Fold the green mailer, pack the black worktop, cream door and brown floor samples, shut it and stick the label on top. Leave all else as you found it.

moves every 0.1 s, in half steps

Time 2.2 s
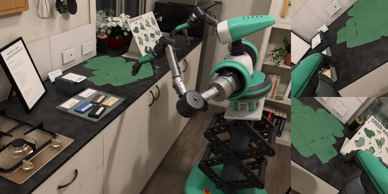C527 R560634706500600500409500542096t515488623i521606624m504606625r487607622l472604602e641621746 L507649603501600500591499458096t515512623i521394624m504394625r488393622l472396602e554648526

hold
E492509
E474527
E458544
E455546
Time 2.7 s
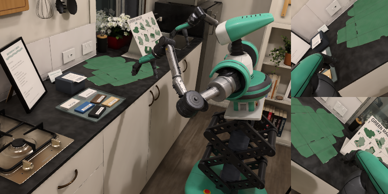C527 R560633706500600500409500542096t515488623i521606624m504606625r487607622l472604602e641621746 L508649603501600500591499458096t515512623i521394624m504394625r488393622l472396602e554648526

hold
hold
hold
hold
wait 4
Li499500500m500513500r500505501
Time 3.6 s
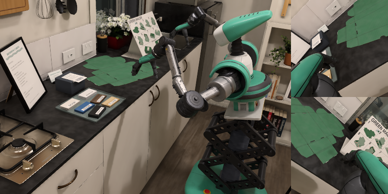C527 R560633706500600500409500542096t515488623i521606624m504606625r487607622l472604602e641621746 L508649603501600500591499458096t515512623i521394624m504394625r488393622l472396602e554648526

Li497500500m500539491r500528499l501515506
Li495500500m501557468r501560478l505546502
Li495500500m502547453r502559452l507563478
Lm502524459r503535447l506548454
Lr502509466l503520458
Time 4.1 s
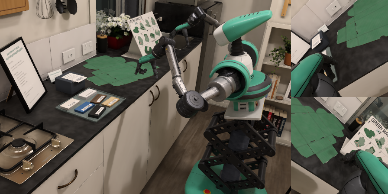C527 R560633706500600500409500542096t515488623i521606624m504606625r487607622l472604602e641621746 L508649603501600500591499458072t515512623i515395624m506456581r490460579l478460584e554648526

Ll500501478
Ll500498494
Lr500500499l501499497
Ri499500500m500493500r500499500 Ll501500498
Ri497500500m500467494r500480501l501492504
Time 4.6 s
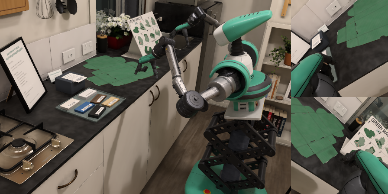C527 R560633706500600500409500542096t515488623i521606624m504602625r487606622l472604602e641621746 L508649603501600500591499458072t515512623i515395624m506457575r490460567l479461560e554648526

Ri495500500m501444473r501448487l503463506
Ri495500500m502448456r502437457l507439486
Rm501471460r502457447l506445457
Rm500491478r502485460l504473453
Rm501498493r501498486l501496471
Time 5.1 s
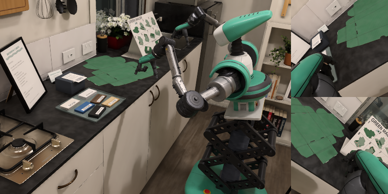C527 R560633706500600500409500542072t515488623i515605624m505544579r490540570l478538565e641621746 L508649603501600500591499458072t515512623i515395624m506457575r490460567l479461560e554648526

Rm501500494r500500498l500501491
Rr500500497l501500497
Rr500500498
Rr500500498l500500499
R501502497497500499500r500500499
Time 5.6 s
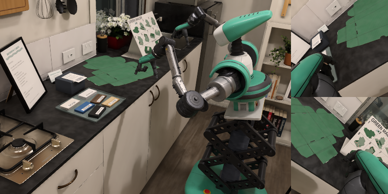C527 R560634706500600500409500542072t515488623i515605624m506544574r490540567l479539560e641621746 L508649603501600500591499458072t515512623i515395624m506457575r490460567l479461560e554648526

R500504491493500499500
R499508483486502498500
R500512476479504497500
R501516469472504496500
R501518460466506494500
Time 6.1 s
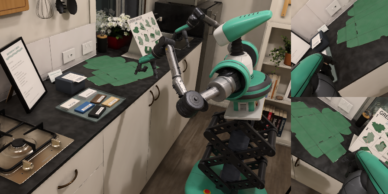C527 R560637699503598482411511543072t515488623i515605624m506544574r490540567l479539560e640623746 L507650603501600500591499458072t515512623i515395624m506457575r490460567l479461560e554648526

R502518453459508492500e500506500
R504514446453510489500e504510505
R505510440445514486500e501512502
R506506436439518482500e500516504
R507500433434522476500e500520504
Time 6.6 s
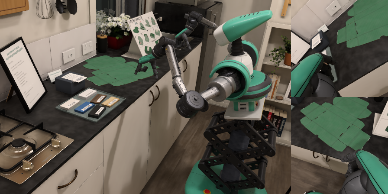C527 R561639684508582444418538543072t515488623i515605624m506544574r490540567l479539560e640626747 L507650603501600500591499458072t515512623i515395624m506457575r490460567l479461560e554648526

R508492432429524469500e500522504
R507480433423528463500e502518504
R505468438420532455500
R501456445416534446500
R494448454412536439500
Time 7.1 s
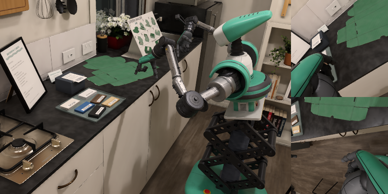C527 R562631665506524403449584517072t515488623i515605624m506544574r490540567l479539560e640631748 L507650603501600500591499458072t515512623i515395624m506457575r490460567l479461560e554648526

R486440469410536429500
R475436485408536419500
R466436502407534408500e508522503
R455440521404532401500
R443450539403528395500
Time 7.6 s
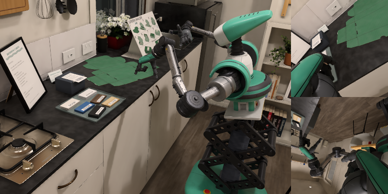C527 R552610664457452424521577440072t515488623i515605624m506544574r490540567l479539560e641638748 L507649603501600500591499458072t515512623i515395624m506457575r490460567l479461560e554648526

R436466556401522389500
R429484570396518385500
R426504578395512381500
R427526584390506381500
R430546587386502381500 L502498499
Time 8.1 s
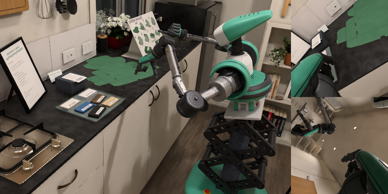C527 R533610683409474467540473412072t515488623i515605624m506544574r490540567l479539560e642645749 L507650603501600500591499458072t515512623i515395624m506457575r490460567l479461560e554648526

R434564586384500382500
R442564571385498388500
R453542541392500395500e498498501
R466516507409500403500
R476506480436502413500
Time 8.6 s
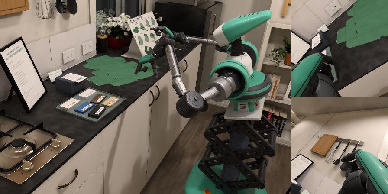C527 R518624696418539457463408488072t515488623i515605624m506544574r490540567l479539560e643647749 L508650603501600500591499458072t515512623i515395624m506457575r490460567l479461560e554648526

R479514464469506428500e464478494
R480528461502510446500e454486490
R480534465523512459500e448490489
R484534470532512463500e445492486
R493528475532512465500e446492483
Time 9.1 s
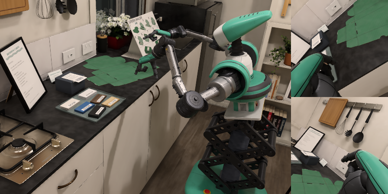C527 R514634687439573468426434488072t515488623i515605624m506544574r490540567l479539560e631643746 L508650603501600500591499458072t515512623i515395624m506457575r490460567l479461560e554648526

R502524479532512465500e450490481 L500498500
R509522485531512468500e454490482
R516520492525514469500e459490482
R526524508518518467500e472496487
R536524525509526467500e485498491
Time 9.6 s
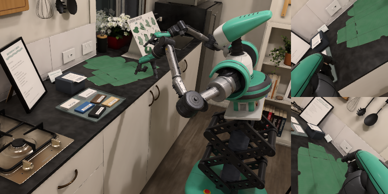C527 R519641687462592492409461489072t515488623i515605624m506544574r490540567l479539560e620641742 L507649603501600500591499458072t515512623i515395624m506457575r490460567l479461560e554648526

R544526537500532467500e497502497
R545524541497534469500e500504500
R545522541498534472500e503504503
R544520539499534474500e503502503
R543516535501532478500e503502501
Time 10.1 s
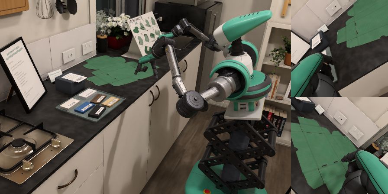C527 R531647697485599498403485518072t515488623i515605624m506544574r490540567l479539560e620642742 L507650603501600500591499458072t515512623i515395624m506457575r490460567l479461560e554648526

R539512533500528480500e503502501
R537508527501524484500e503502501
R532508523500522487500e500502500
R526504519501518488500e500502500
R521504517500514491500e500502500
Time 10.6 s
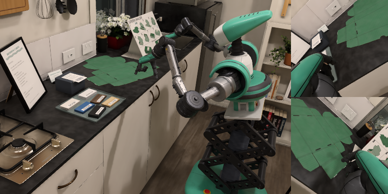C527 R540649703496600500407497536072t515488623i515605624m506544574r490540567l479539560e621643742 L508650603501600500591499458072t515512623i515395624m506457575r490460567l479461560e554648526

R516502510501510493500
R511502506500508496500
R506498504501504497500
hold
hold
hold
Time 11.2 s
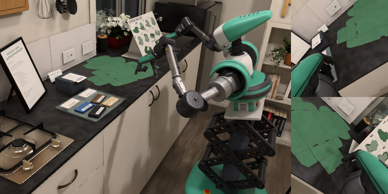C527 R542649705500600500409500541072t515488623i515605624m506544574r490540567l479539560e621643742 L508649603501600500591499458072t515512623i515395624m506457575r490460567l479461560e554648526

Rt500501501i500494502 L496502528500504500500t500498501i500506502
Rt500507502i500487502 L490504560500506500500t500493502i500513502
Rt500512501i500484498 L486506584500508500500t500488501i500516498
Rt500512501i500488496 L482506594501510502500t500487501i500512496
Rt500510499i500491489 L483506598501510502500t500490500i500509489
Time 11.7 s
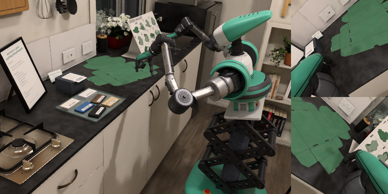C527 R542650705500600500409500541052t515499625i515588623m506544574r490540567l479539560e621643742 L505651618501600500588499453053t515502625i515412623m506457575r490460567l479461560e544651540

Rt500508495i501489484 L485506597501510502500i501511484
Rt500510489i501489487 L487506585501508502500t500499497i501511487
Rt501511484i501497493 L488504569501508502500t500495493i500503493
Rt501510486i500498498 L492502541t500490485i500502498
Rt500504498i500497499r500500499 Lt500489484
